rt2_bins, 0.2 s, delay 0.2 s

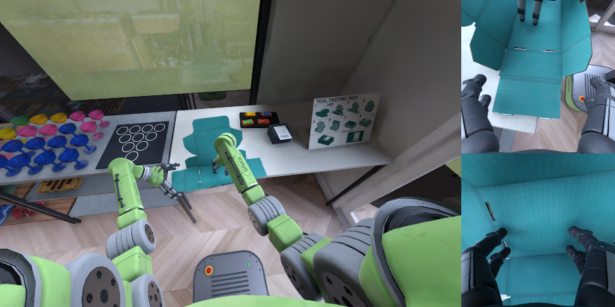R 569 -36 780, 17 0 -99, 0 100 0, 100, tips 19 -58 147, 18 58 147, -18 58 147, -18 -58 146. L 512 214 794, 10 -66 -74, -99 -15 0, 126, tips 19 88 138, 18 -88 138, -18 -88 138, -18 88 138. Base. Head -7 52. Camera 103 -8 1500, 62 -7 -78, -12 -99 0

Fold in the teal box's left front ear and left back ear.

0 118 127 134 127 135 124 56 128 128 128 128 128 128 128 128 128 128 128 128 129 128 127 128 128 128 0 128 128 128 128 128 128 128 128 128 128 128 128 128 128 128 128 128
